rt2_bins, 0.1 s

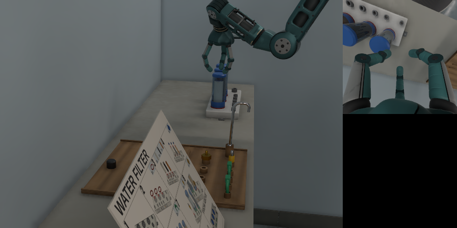R 483 -81 203, 4 -2 -100, -3 100 -2, 47, tips 0 -31 152, 28 16 152, -28 16 152. Base. Camera -17 1489 554, 38 -87 -31, -91 -41 1

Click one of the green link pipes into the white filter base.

0 121 148 129 127 128 148 179 128 132 127 125 125 128 132 126 128 128 128 128
